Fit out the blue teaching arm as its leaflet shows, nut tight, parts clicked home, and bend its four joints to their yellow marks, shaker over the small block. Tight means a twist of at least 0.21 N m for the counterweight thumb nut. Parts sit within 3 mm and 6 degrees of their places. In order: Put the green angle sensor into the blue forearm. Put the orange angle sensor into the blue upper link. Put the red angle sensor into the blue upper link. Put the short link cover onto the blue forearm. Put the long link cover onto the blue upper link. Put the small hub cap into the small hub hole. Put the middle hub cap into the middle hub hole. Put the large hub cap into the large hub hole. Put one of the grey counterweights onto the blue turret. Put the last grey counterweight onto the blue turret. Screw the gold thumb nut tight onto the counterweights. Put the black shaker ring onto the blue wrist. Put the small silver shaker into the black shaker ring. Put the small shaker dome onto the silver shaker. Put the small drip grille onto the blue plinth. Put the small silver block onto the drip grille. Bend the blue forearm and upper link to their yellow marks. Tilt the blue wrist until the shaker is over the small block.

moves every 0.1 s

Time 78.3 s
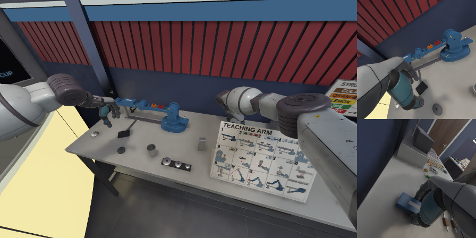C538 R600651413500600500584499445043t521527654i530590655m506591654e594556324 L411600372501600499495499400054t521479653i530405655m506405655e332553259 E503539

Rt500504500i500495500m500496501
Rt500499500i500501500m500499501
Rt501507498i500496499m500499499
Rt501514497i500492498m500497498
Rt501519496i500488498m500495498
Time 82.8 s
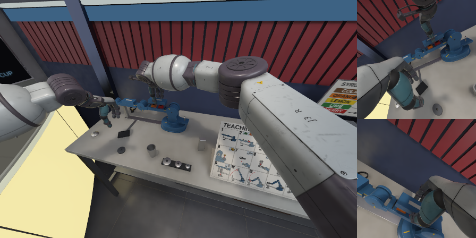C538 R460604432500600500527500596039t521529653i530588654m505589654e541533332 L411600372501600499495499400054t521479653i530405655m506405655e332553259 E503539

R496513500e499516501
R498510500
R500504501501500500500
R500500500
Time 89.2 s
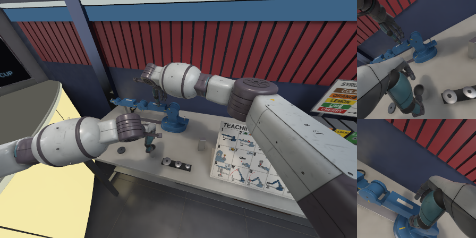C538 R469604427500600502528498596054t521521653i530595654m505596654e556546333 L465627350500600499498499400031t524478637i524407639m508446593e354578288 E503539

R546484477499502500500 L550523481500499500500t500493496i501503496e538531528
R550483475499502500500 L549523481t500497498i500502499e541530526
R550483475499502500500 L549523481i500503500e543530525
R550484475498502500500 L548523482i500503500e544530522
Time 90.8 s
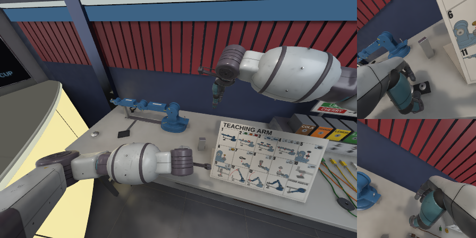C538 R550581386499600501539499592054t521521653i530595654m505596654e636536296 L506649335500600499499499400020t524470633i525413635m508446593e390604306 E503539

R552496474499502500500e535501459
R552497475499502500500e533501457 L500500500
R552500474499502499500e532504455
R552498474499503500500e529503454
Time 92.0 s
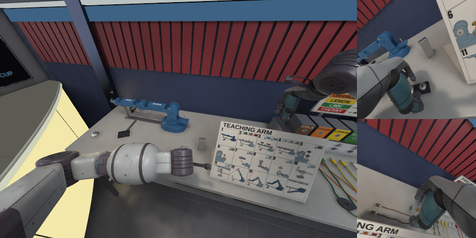C538 R614580354500600500547501588054t521521653i530595654m505596654e668540236 L506649335500600499499499400020t524470633i525413635m508446593e390604306 E503539

R551500474500502500500
R552500474500503500500
R551500474
R552500474500502500500
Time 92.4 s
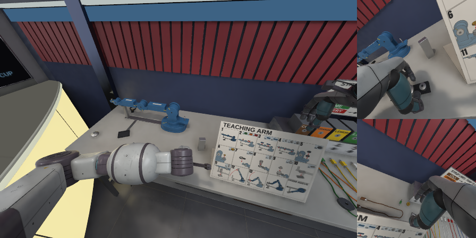C538 R635580343499600499550501587054t521521653i530595654m505596654e670540216 L506649335500600499499499400020t524470633i525413635m508446593e390604306 E503539

R551500475500502500500e500502458
R546501477500502500500e499505464
R541504480500502500500
R534512483500502500500
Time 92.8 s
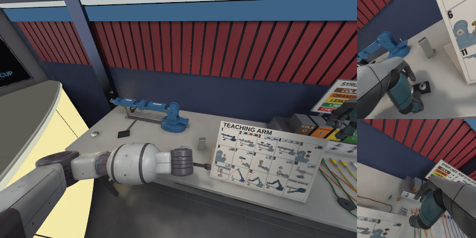C538 R655580334499600500552501585054t521521653i530595654m505596654e669542200 L506649335500600499499499400020t524470633i525413635m508446593e390604306 E503539

R528523486499502500500
R518528491500502499500
R509528496500502499500
R503518498
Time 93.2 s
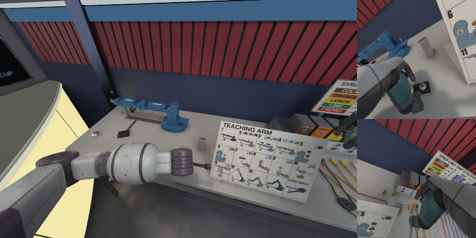C538 R663590329499600499554501584054t521521653i530595654m505596654e668542194 L506649335499600499499499400020t524470633i525413635m508446593e390604306 E503539

hold
R500500500
hold
L501501500
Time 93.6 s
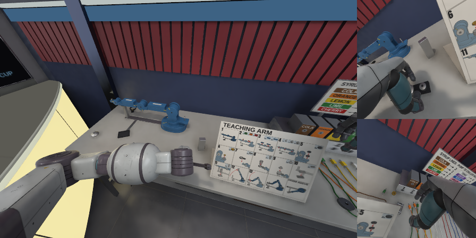C538 R663592329500600499555501584054t521521653i530595654m505596654e669542193 L506649335499600499499499400020t524470633i525413635m508446593e390604306 E503539

L504504500
L508507501
L508509501
L507509500500499499500
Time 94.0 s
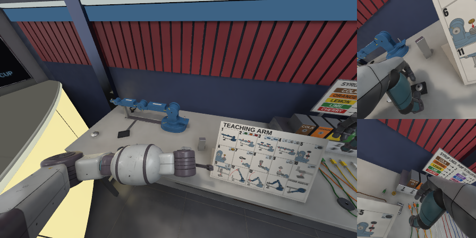C538 R663592329500600499555501584054t521521653i530595654m505596654e668542193 L508652335499600499499499400020t524470633i525413635m508446593e393605306 E503539

L504510500
L502509500
L500506500
hold
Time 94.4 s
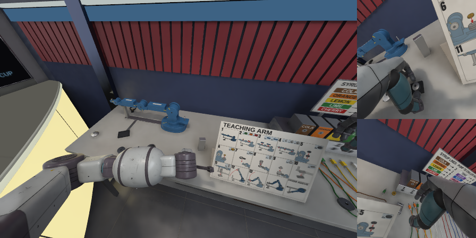C538 R663592329500600499555501584054t521521653i530595654m505596654e669542193 L509655335500600499500499400020t524470633i525413635m508446593e394607305 E503539

hold
Lt500498500i500502500
Lt500495500i501505500
hold
Li501505500
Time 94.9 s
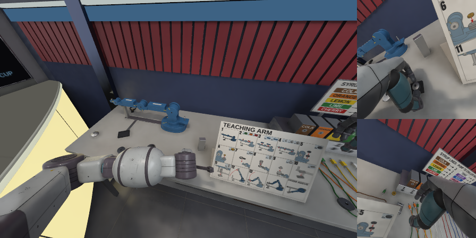C538 R663592329500600499555501584054t521521653i530595654m505596654e668542193 L509655335500600499500499400014t524466633i526418635m508446593e393608305 E503539

Li500505500
Lt500499500i500505500
Lt500498500i500505500
Lt500497500i501505500
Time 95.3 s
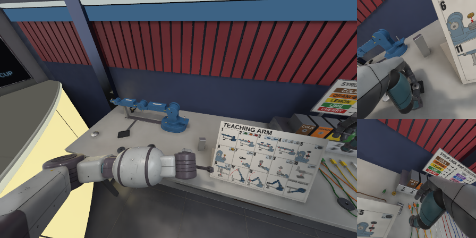C538 R663592329500600499555501584054t521521653i530595654m505596654e668542193 L509655335500600499500499400009t524464634i526423636m508446593e393608305 E503539

Lt500498499i500503499m500500499
Lt500494497i501506497m501500496
Lt501490495i502509494
Li502509495m500500496
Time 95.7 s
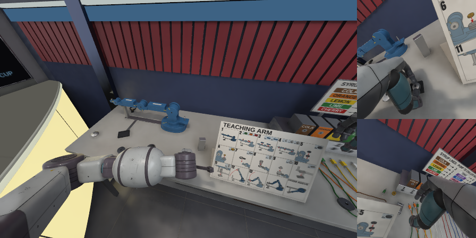C538 R663592329500600499555501584054t521521653i530595654m505596654e668542193 L509655335500600499500499400008t524463632i527424634m509446589e393607305 E503539

Lt501489496i502510496m500500496
Lm500500496
Lt501491497i501509497m500500496
L500499500t501493498i501507497m500500496
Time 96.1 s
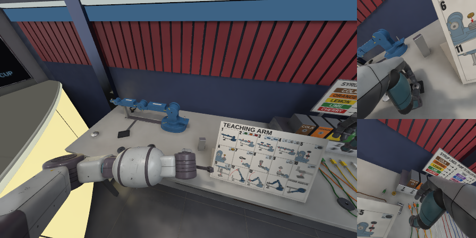C538 R663592329500600499555501584054t521521653i530595654m505596654e668542193 L509655335500600499500499400007t524463633i527425635m509445584e393608305 E503539

L499492502500501501500m500500496e499493505
L497484503501502501500m500500496e498489507
L493481506503503502500t501492497i501508497m500499497e494486506
L488483508504504503500
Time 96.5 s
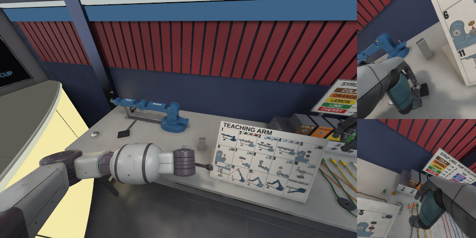C538 R663592329500600499555501584054t521521653i530595654m505596654e668542193 L507649337498600502497502400008t524463633i527425635m509445579e392604307 E503539

L482482513506506505500m500499499
L477482517507507506500t502492497
L471479522509509507500e472472499
L467476525511511508500e466467496
